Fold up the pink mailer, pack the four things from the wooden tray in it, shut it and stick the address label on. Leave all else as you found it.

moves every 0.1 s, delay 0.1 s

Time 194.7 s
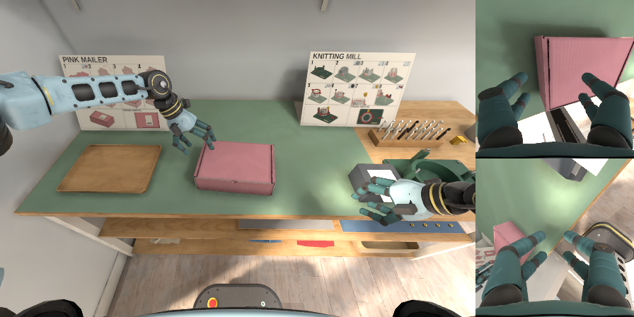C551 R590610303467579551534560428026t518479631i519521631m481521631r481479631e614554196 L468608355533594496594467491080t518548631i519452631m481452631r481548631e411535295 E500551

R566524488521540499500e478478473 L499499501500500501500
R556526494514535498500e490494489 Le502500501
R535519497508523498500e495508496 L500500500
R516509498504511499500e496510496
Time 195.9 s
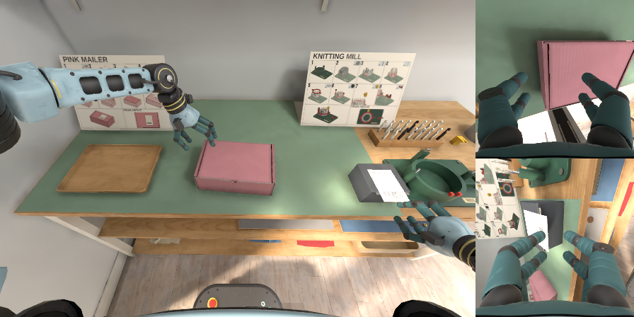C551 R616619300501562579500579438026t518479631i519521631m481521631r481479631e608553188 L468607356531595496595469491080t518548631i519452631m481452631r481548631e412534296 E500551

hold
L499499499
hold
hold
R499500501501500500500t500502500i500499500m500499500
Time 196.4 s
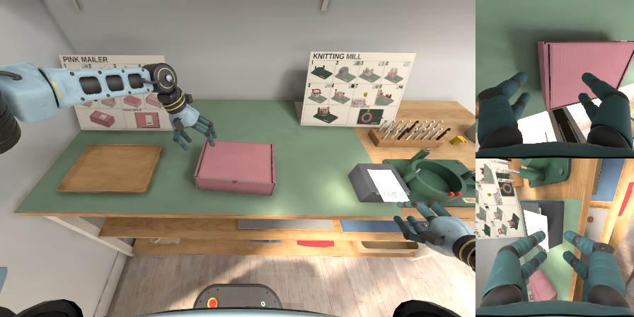C551 R616619300501562579500579438026t518479631i519521631m481521631r481479631e608553188 L468607356531595496595469491080t518548631i519452631m481452631r481548631e412534296 E500551

R500504511503499500500t500503499i500496499m500496499r500503499
R501508523505499500500t500507498i500490497m500491497r500509498
R501507529505499500500t500504500i500496500m500496500r500504500
R500504528t500500501i500500501m500500501r500499500
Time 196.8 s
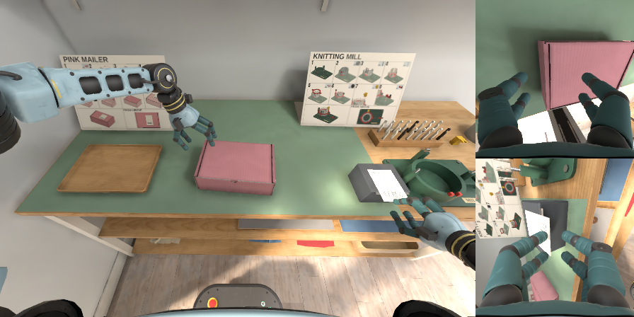C551 R616621307500558581500581442015t518484630i519515630m481515630r481485630e611559191 L468607356531595496595469491080t518548631i519452631m481452631r481548631e412534296 E500551

R500501518t500503499i500496499m500496499r500503499
R499499508t500499500i500501501m500501501r500498501
Rt500504499i500495499m500495499r500505500
Rt500503501i500498501m500498501r500501501
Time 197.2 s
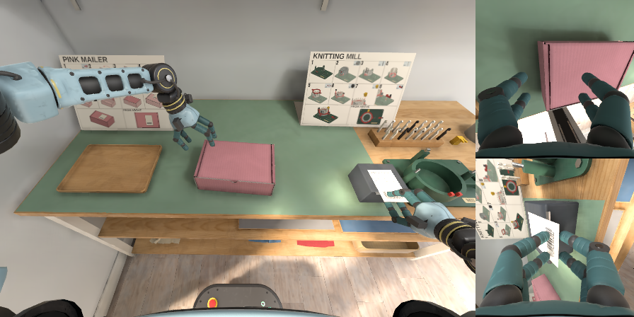C551 R616622311500557582500582443014t518485630i519515630m481515630r481484630e612563194 L468607356531595496595469491080t518548631i519452631m481452631r481548631e412534295 E500551

Ri500496501m500497501r500503501
Rt500503501i500497501m500497501r500503501
Rt500505500i500496500m500496500r500504500
Rt500505500i500495500m500495500r500505500
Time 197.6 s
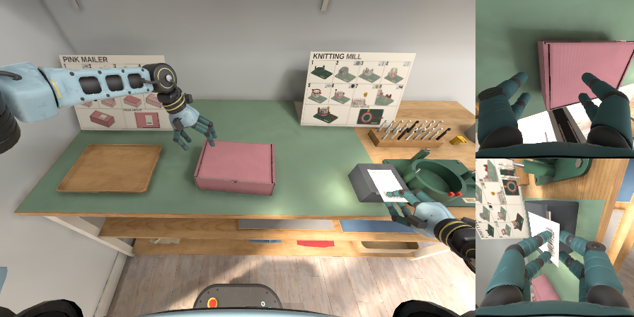C551 R616622311500557582500582443005t518489631i519511631m481511631r481488631e612564194 L468607356531595496595469491080t518548631i519452631m481452631r481548631e412534296 E500551

Rt500505500i500495500m500495500r500505500
Rt500500499i500499500m500495500r500505500
Rt500502499i500498499m500499499r500501499
Rt500506497i500492496m500493497r500506497
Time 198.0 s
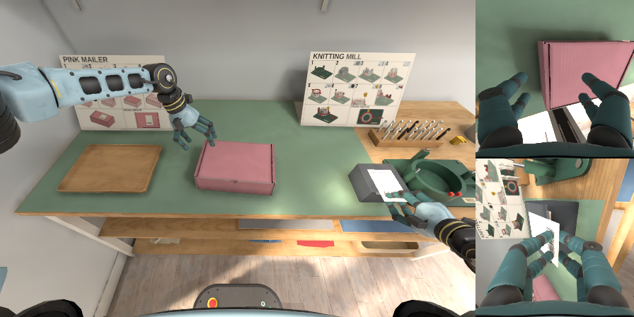C551 R616622311500557582500582443002t518491631i519509631m481508632r481491632e612564194 L468607356531595496595469491080t518548631i519452631m481452631r481548631e412534296 E500551

Rt500510496i500487494m500488494r500512494
Rt500512495i500484492m500484492r500516492
hold
Rm500487493r500514493
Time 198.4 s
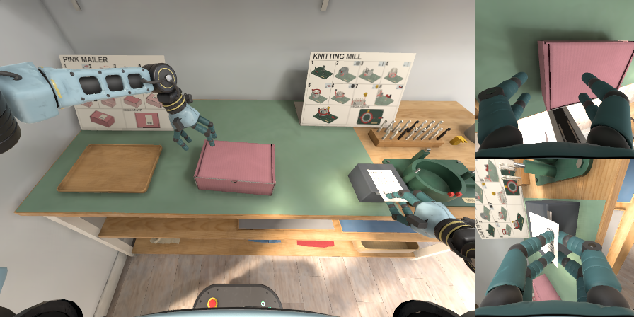C551 R616622311500557582500582443000t518493631i519506630m481506630r481493630e612564194 L468607356531595496595469491080t518548631i519452631m481452631r481548631e412534296 E500551

R499495499500500500500 Lt500488500i500512500m500513500r500489500
R499486500502500500500
R499474500503500500500 Lt500488500i500512500m500512500r500489500
R499464500 Lt500488500i500512500m500512500r500489500
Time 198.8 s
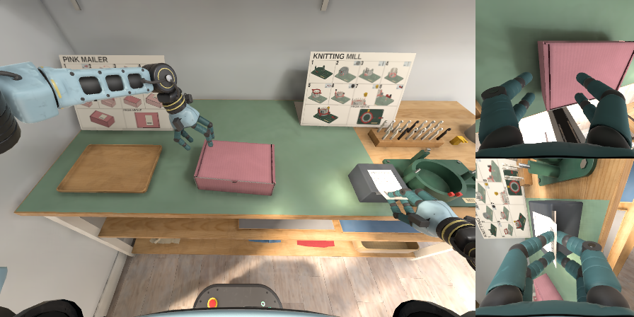C551 R616618312500556583500583444000t518494630i519505630m481505630r481493630e612562193 L468607356531595496595469491058t519536631i519462631m481462631r481539631e412534295 E500551

R496458501 Lt500489500i500512500m500512500r500488500
R489456504 Lt500495500i500510500m500510500r500489500
R476461511499497503500e504499505 Lt500496500i500505500m500505500r500495500
R459468518496490508500e514498519 Lt500499500
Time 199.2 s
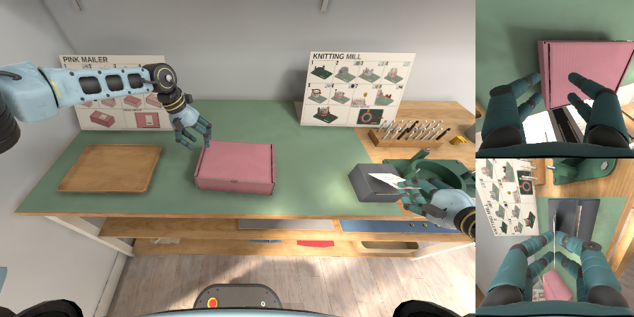C551 R613604313499556583500583444000t518494630i519505630m481505629r481493630e612559192 L468607356531595496595469491038t519528631i519473631m481473631r481528632e412534296 E500551

R443475525490486511500 Lt500494499i500506499m500506499r500493498
R431481529483486512500 Lt500499500i500501500m500501500r500498500
R423484531477493506500i500488494 Lt500496499i500507498m500507498r500492498
R419485532473503498500 Lt500501500i500499500m500499500r500501500
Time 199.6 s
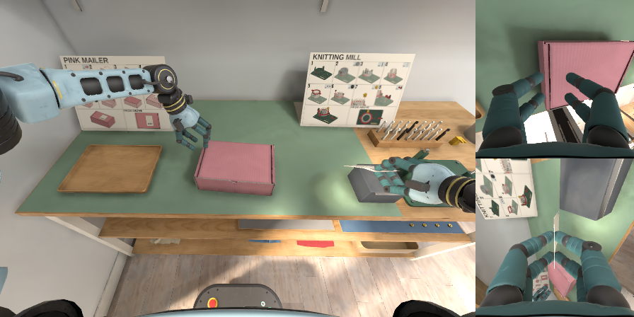C551 R591597323480568571499572431000t518494630i519505630m481505629r481493630e622556210 L468608356531595496595469491032t519524631i519476631m481476631r481524631e412535296 E500551

R419485532479514489500
R419484531492521483500 Lt500502501m500497501
R417486529508519484500e472476634
R416489526520512490500
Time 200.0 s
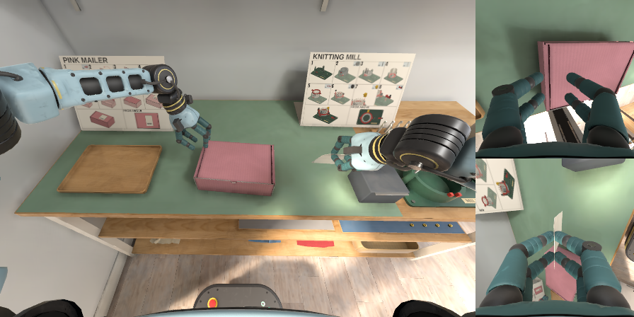C551 R564593333504580560495560420000t518494630i519505630m481505629r481493630e624548256 L468608356531595496595469491034t519525631i519475631m481475631r481525631e412534295 E500551

R416494521522504497500
R416499516517499501500
R415505512510498502500e434501570
R414509510e426503562
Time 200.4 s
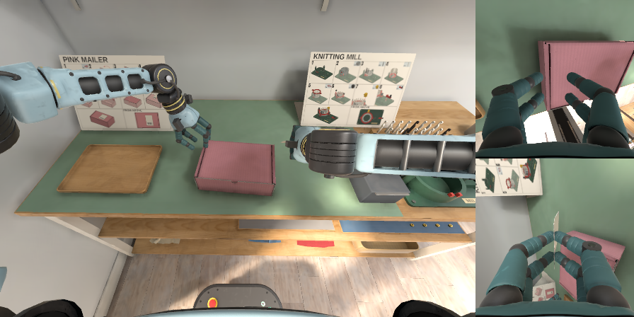C551 R536592341509565575494576435000t518494630i519505630m481505629r481493630e605546286 L468608356531595497595469491034t519525631i519475631m481475631r481525631e412534295 E500551

R413512509e419505552
R414513508e418508540
R430511505
R457506501
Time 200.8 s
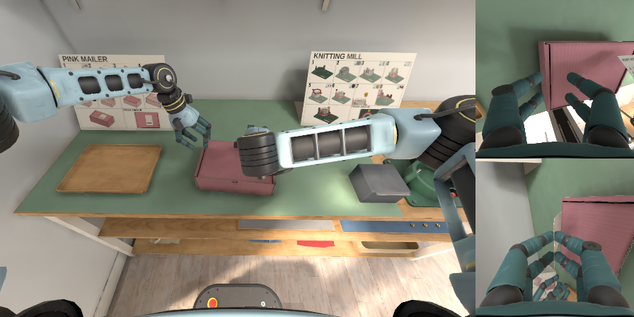C551 R507595344509564576494577436000t518494630i519505630m481505629r481493630e578547301 L468607356531595496595469491034t519525631i519475631m481475631r481525631e412534295 E500551

hold
hold
hold
hold
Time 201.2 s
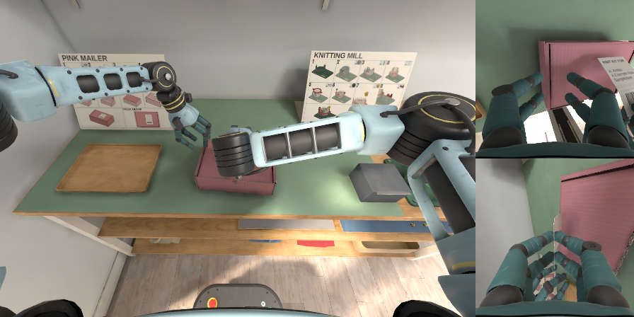C551 R503595344508564576494577436000t518494630i519505630m481505629r481493630e574547302 L468606356531595496595469491034t519525631i519475631m481475631r481525631e412534295 E500551

hold
hold
R501500500
R501500501
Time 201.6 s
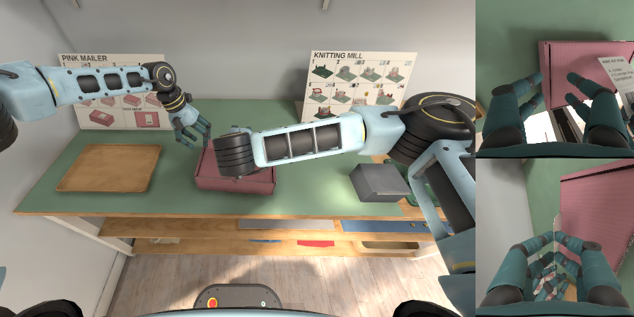C551 R503595344508564576494577436000t518494630i519505630m481505629r481493630e574547302 L468607356531595496595469491034t519525631i519475631m481475631r481525631e412534295 E500551

hold
hold
hold
hold
R501506502
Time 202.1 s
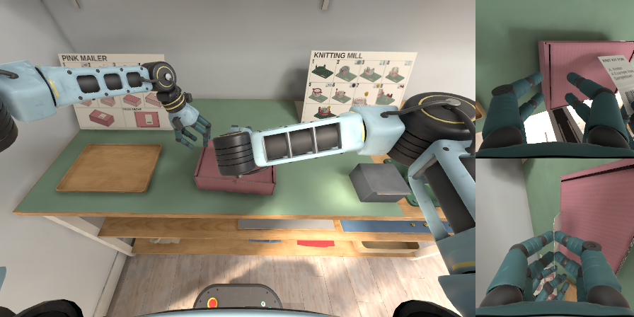C551 R503595344508564576494577436000t518494630i519505630m481505629r481493630e574547302 L468607356531595496595469491034t519525631i519475631m481475631r481525631e412534295 E500551

R502513504 L504499499500500501500
R502518501 L519499501501500505500
R501519495 L536500503501500510500
R500521488499499500500 L549501503502499513500
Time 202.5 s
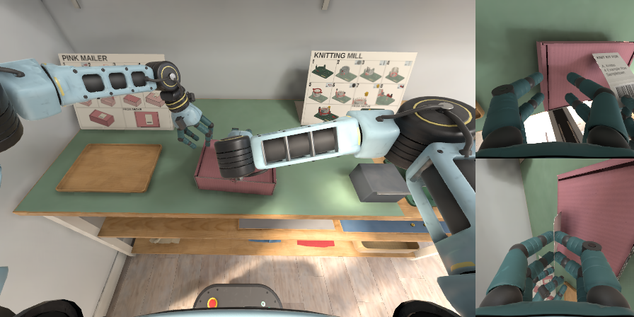C551 R503601345508564576494577436000t518494630i519505630m481505629r481493630e574550302 L474607357526596497596473490034t519525631i519475631m481475631r481525631e418533297 E500551

R500522483498499501500 L554503501503499514500
R499524482496500501500 L554506497504499513500
R499526484495500501500 L552509494505500512500
R499525487495500500500 L551513490505500512500
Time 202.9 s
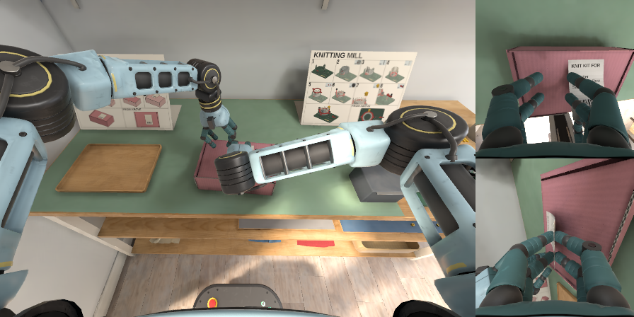C551 R502609340507567574494574433000t518494630i519505630m481505629r481493630e573554302 L491609357510599500599490491034t519525631i519475631m481475631r481525631e436532301 E500551

R499522491 L547516489505500511500e554506499
R500514494498500500500t500510495i500489495m500489495r500514493 L534516490504499507500
L517515493
L505515495
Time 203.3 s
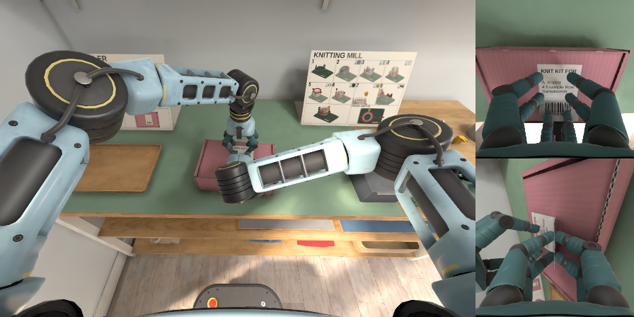C551 R502615337507569572494572431000t518494630i519505630m481505630r481493630e572557302 L503614354500600504600500491034t519525631i519475631m481475631r481525631e450534301 E500551

L500514496
L499510497
Rt500508496i500491496m500491496r500510495
R500499500t500503499i500497499m500497499r500503499
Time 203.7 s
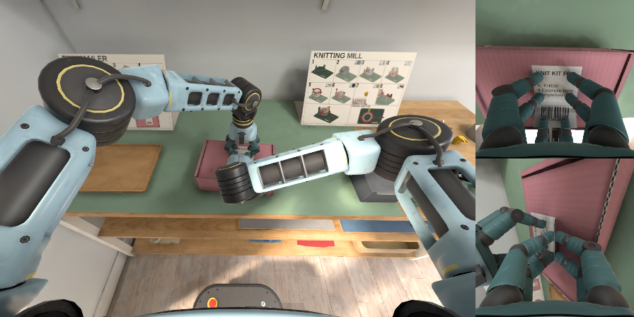C551 R502615337507570572494572431000t518494630i519506630m481505630r481494630e572558302 L504617354501600505600500491034t519525631i519475631m481475631r481525630e451536301 E500551

R500498501t500499500i500501500m500501500r500499500 Lr500500501
R500497501499500500500t500497500i500503500m500503500r500497500
R500497502t500495500i500505500m500505500r500495500 L499503498m500500501
R500497502t500492500i500509500m500508500r500492500 L499496499
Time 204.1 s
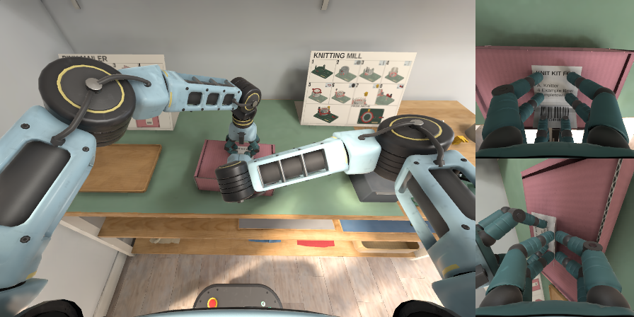C551 R502615338507570571494571430001t518491630i519508630m481508630r481491630e572557303 L504617354501600505600500491034t519525631i519475631m481475631r481525631e451536302 E500551

R500497501499500500500i500510501m500507501r500494501 L499489499
Ri500509501 L499488500
Ri500508501
hold
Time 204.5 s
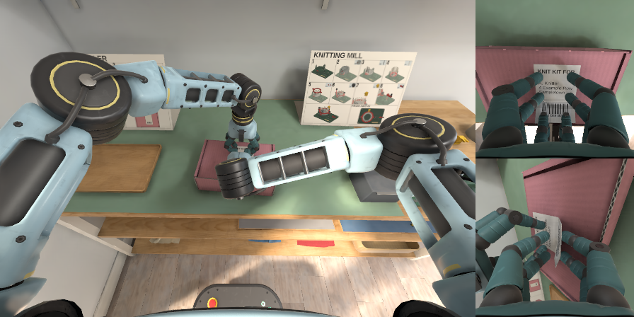C551 R502614338507571570494571429016t518485631i519517631m481515631r481485631e573557302 L504614354501600505600500491034t519525631i519475631m481475631r481525631e451534301 E500551

Rm500501500 L500498499
Ri500501501
Ri500500501
R499498494499500500500i500499501
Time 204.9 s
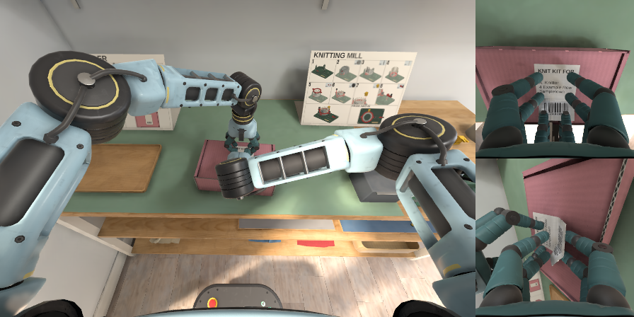C551 R502614338507571570494571429019t518485631i519520631m481516631r481485631e573557302 L504614354501600505600500491034t519525631i519475631m481475631r481525631e451534301 E500551

R499496488i500498500
R498495482498500501500i500497500
R498495479
R498497484i500497499
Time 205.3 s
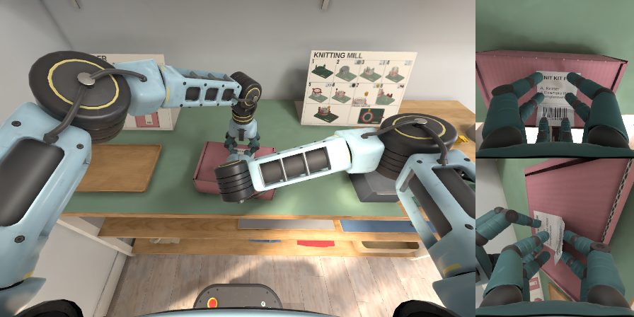C551 R502613333506572569494569428017t518485631i519518632m481516631r481485631e573557302 L504614354501600505600500491034t519525631i519475631m481475631r481525631e450534301 E500551

R499498491i500497499
hold
Ri500497499
hold
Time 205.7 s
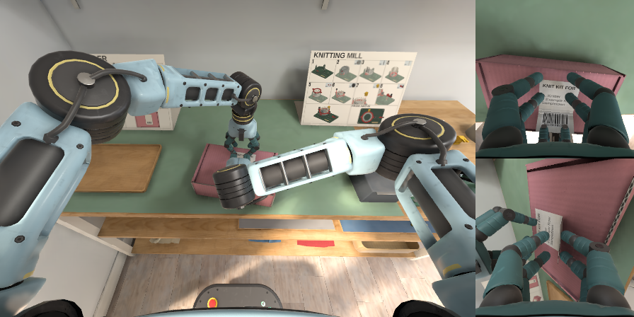C551 R502612331506572569493569428015t518485631i519516631m481516631r481485631e572557302 L504614354501600505600500491034t519525631i519475631m481475631r481525631e451534301 E500551

hold
hold
hold
R499499499
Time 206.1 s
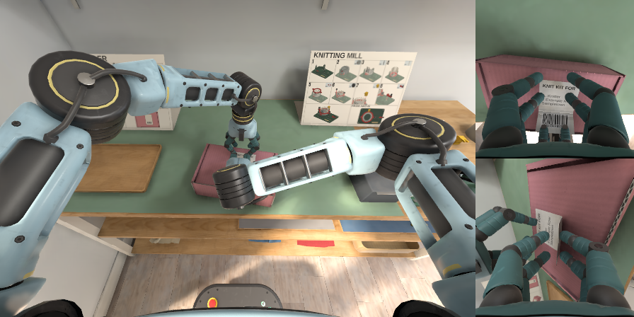C551 R502612331506572569493569428014t518485631i519514631m481516631r481485631e572557302 L504614354501600505600500491034t519525631i519475631m481475631r481525631e451534301 E500551

hold
hold
L501501482500505500500
Ri500501500 L501504467500509500500
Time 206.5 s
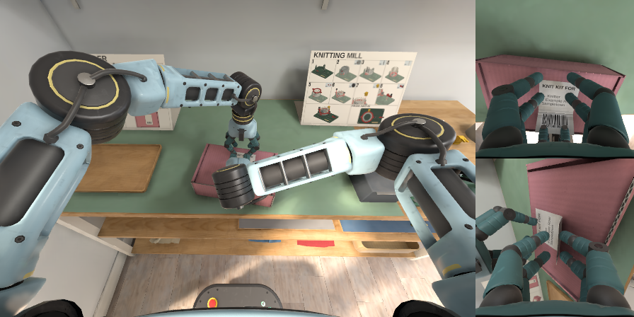C551 R502612331506572569493569428014t518485631i519514631m481516631r481485631e572557302 L504614352501600505599500490034t519525631i519475631m481475631r481525631e450533301 E500551

L501506469500508500500
Ri500501501 L500507481500505500500
L500509493
L500509497
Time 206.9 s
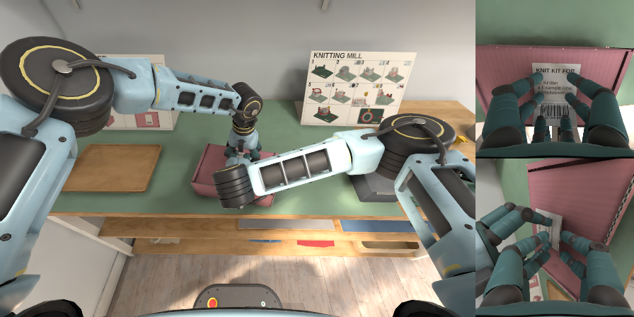C551 R502612331506572569493569428015t518485631i519516631m481516631r481485631e572557303 L504616345501600505598500482034t519525631i519475631m481475631r481525631e447530301 E500551

hold
L499505498
hold
Ri500499499 L499505498m500501500
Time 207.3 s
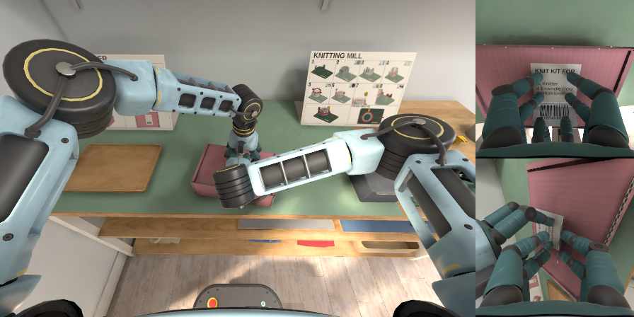C551 R502612332506572569493569428015t518485631i519516632m481516631r481485631e572557303 L504617345501600505598500482034t519525631i519475631m481475631r481525631e447531301 E500551

hold
hold
R499500493t500498500i500500499m500501500r500498500e498496501
R498500487t500496500i500503499m500503500r500496500e495498501
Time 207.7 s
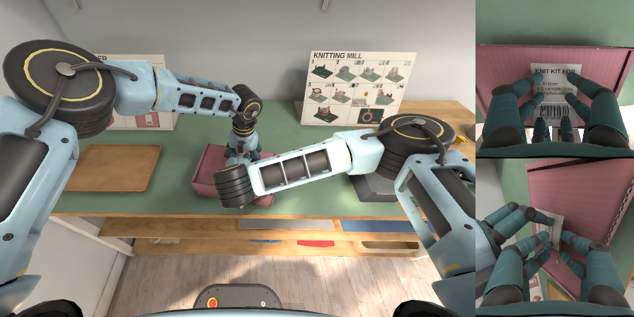C551 R501612331506572569493569428017t518484631i519517632m481516631r481485631e572557303 L504617345501600504598500482034t519525631i519475631m481475631r481525631e447531301 E500551

R496499480e491500501
R495497476e491496502
R496496481e492494502 Lr500501500
R498497488500500499500i500498498m500501500
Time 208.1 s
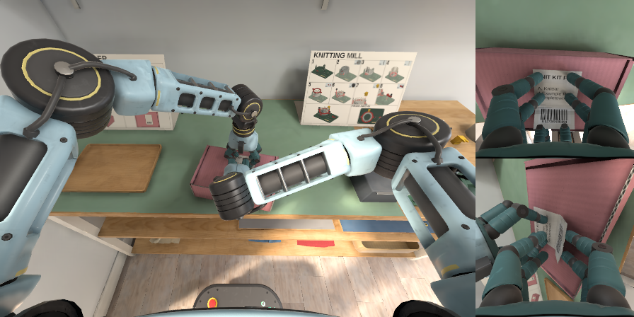C551 R500612326506572569493570428025t518481631i519521632m481518631r481481631e570555303 L504617345501600504598500482034t518525631i519475631m481476631r481524631e447531301 E500551

Ri500497498 Lm500498501
hold
Ri500499500
Ri500500501 Lm500497501r500502501
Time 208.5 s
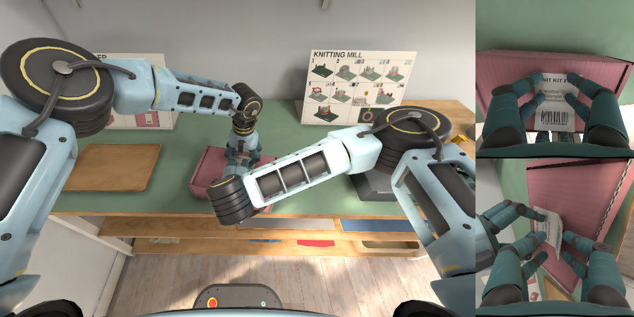C551 R500611324507572569494570428022t518481631i519519630m481519631r481481631e569554304 L504616345501600504598500482034t518525631i519475631m481477630r481524630e447531301 E500551

hold
Lt501499499m500496501
R500501501
hold
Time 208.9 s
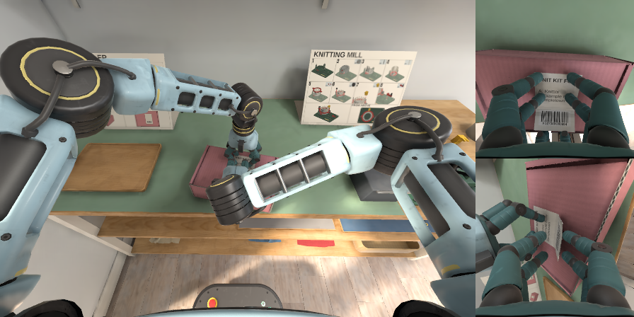C551 R500611324507572569494569428022t518481631i519519631m481519631r481481631e569554304 L504616345501600504598500482033t519524631i519475631m481477630r481524631e447531301 E500551

Lm500495502
Lt499501501r500503502
Lm500494502
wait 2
R499501495t500498501i500502500m500502500r500498500 Lm500494502
R497501490t500496501i500504500m500504500r500496500 Lm500493502
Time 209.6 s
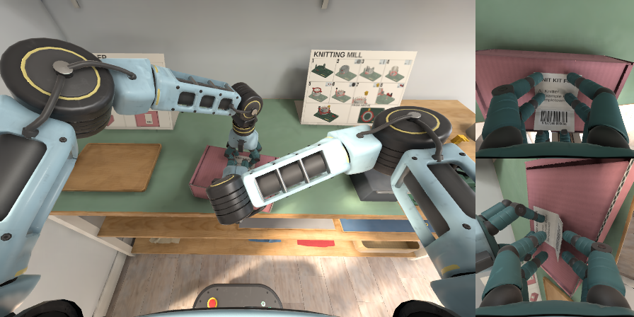C551 R500611324507572569494569428023t518480631i519519631m481519631r481481631e569554304 L504616345501600504598500482034t518525631i519475631m481476631r481524631e447531301 E500551

R495500480e490496502
R495498475t500498500e485490502 Lr500504502
R496498479e488489502 Lr500505501
Lm500492501
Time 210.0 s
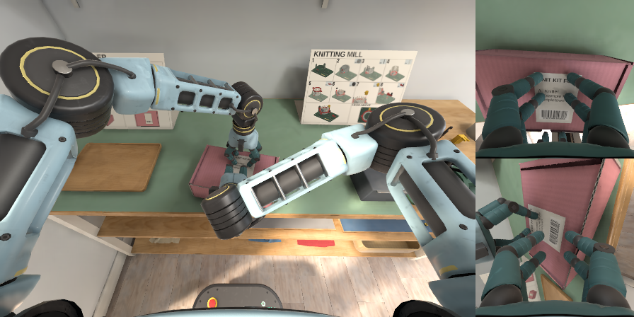C551 R499611317506572569494570429030t518477631i519523631m481523631r481477631e564552304 L504616345501600504598500482034t518525631i519475631m481476631r481524631e447531301 E500551

hold
Lr500505501
hold
hold
R498498484498505500500e486494501 Lm500492502r500506502
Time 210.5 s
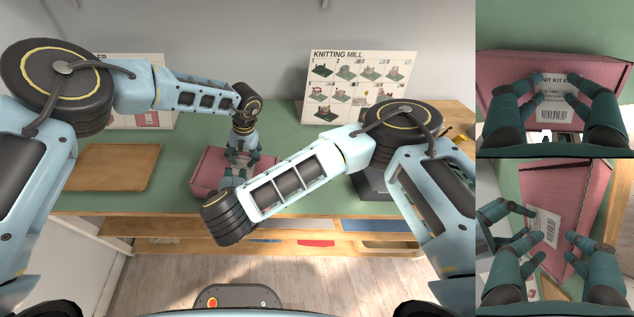C551 R499611316507572569494569428030t518477631i519523631m481523631r481477631e564551304 L504616345501600504598500482034t518525631i519475631m481475631r481524631e447531301 E500551

R497497469495507499500e475486500 Le501501500
R499501465491500494500e476480499
R504508471488488488500
R509513480484476483500 Lr500507501
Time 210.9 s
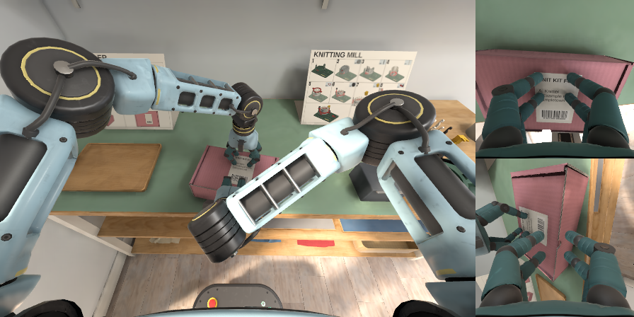C551 R499611306511577563498564423030t518477631i519523631m481523631r481477631e558546305 L504616345501600504598500482034t518525631i519475631m481475631r481525631e448531301 E500551

R511516485482469480500
R512518488481466480500
R512518489482466481500
R511517493484471484500e517502499
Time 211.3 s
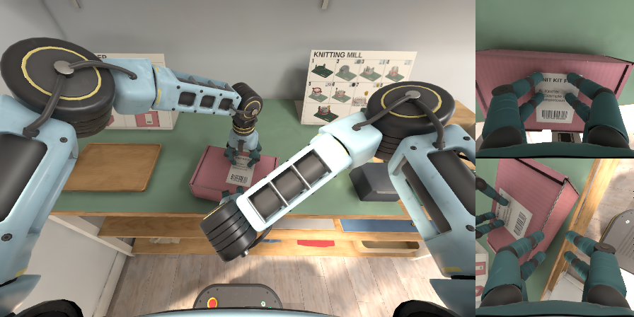C551 R502618301508586550542542419030t518477631i519523631m481523631r481477631e563544304 L504616345501600504598500482034t518525631i519475631m481474631r481525631e447530301 E500551

R511517498488478487500e516505500
R510515503492486492500 Lm500494501
R510514507 L499505499
R507509506 L498505491
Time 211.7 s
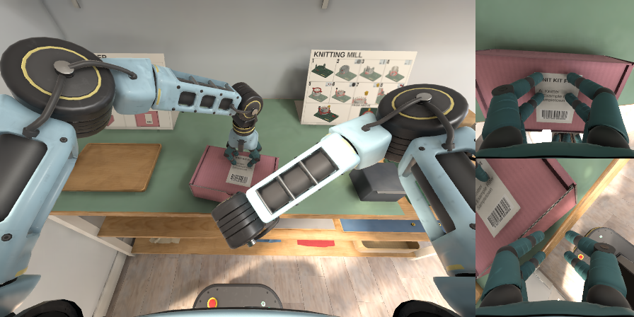C551 R506623301510591541562527426030t518477631i519523631m481523631r481477631e567546304 L504616345501600504598500482034t518525631i519475631m481474631r481525631e447530301 E500551

L497505483501501500500
L495505475
L494505471500502500500
L494505471500502500500m500498501r500503501
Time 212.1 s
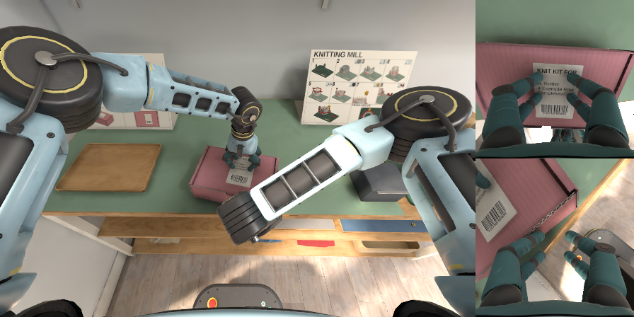C551 R507624302509591541562527427029t518478631i519523631m481523631r481477631e568546303 L503616339501600505598500481034t518525631i519475631m481471631r481529631e444527300 E500551

R500500500t500499500 L495505471500502500500m500499501r500501501
L495504471500502500500m500501501r500500501
L495502473m500501501r500497500
Rt501498500 L496493480m500502501r500497500
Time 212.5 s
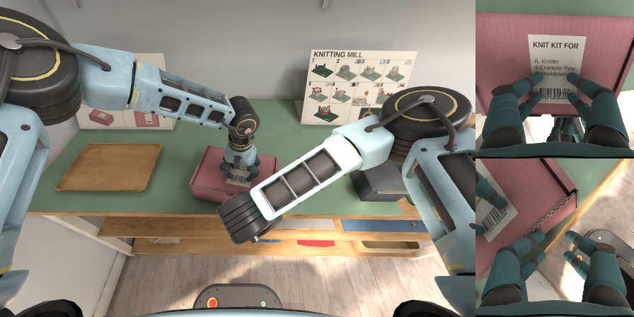C551 R507624302509591541562527427029t518478631i519523631m481523631r481477631e568546303 L502616329501600505598500479034t518525631i519475631m481471632r481529632e441522298 E500551

L497484489m500503501r500497500
L499482496m500503500r500497500
Lm500503499r500498499
hold
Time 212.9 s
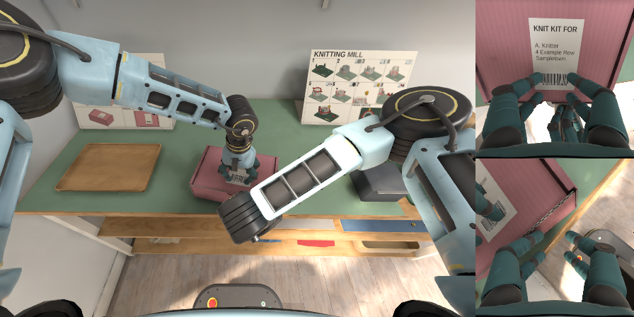C551 R507624302509591541562527426030t519476631i519523631m481523631r481477631e568546303 L501611327501600505598500479034t518525631i519475631m481474632r481526632e439519296 E500551

Lm500501499
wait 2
L500500499500501500500
Rt499500500
hold
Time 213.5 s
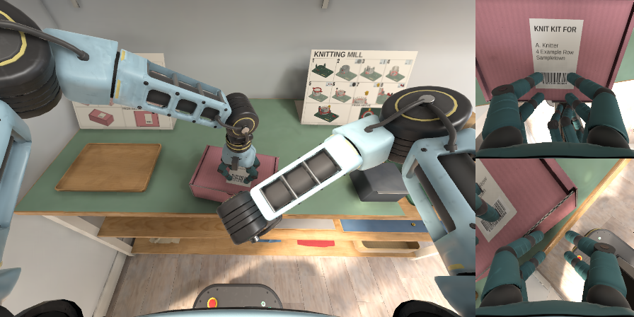C551 R507624302509591541562527426031t519476631i519523631m481523631r481477631e568546303 L501611327501600505598500478034t518525631i519475631m481475631r481525631e439519296 E500551

R500499498
hold
hold
R500500499
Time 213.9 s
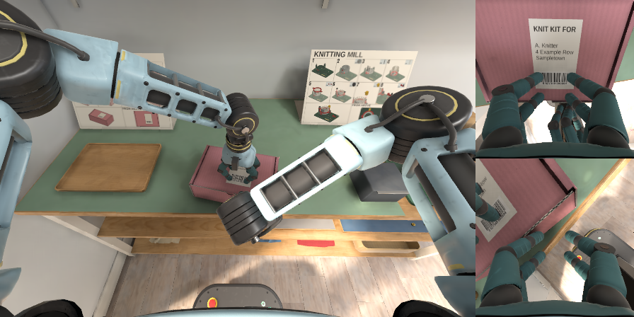C551 R507624302509591541562527426031t518476631i519523631m481523631r481477631e568546303 L501611327501600505598500478034t518525631i519475631m481475631r481525631e439519296 E500551

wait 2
R501500507 L495488501t500508500i500492500m500492500r500508500
R503500515 L488478503t500506500i500494500m500494500r500506500
R504500522 L476474504499500498500t500516500i500483500m500483500r500517500
R504497520t501494500i500506500m500506500r500494500 L466477505498500496500t500513500
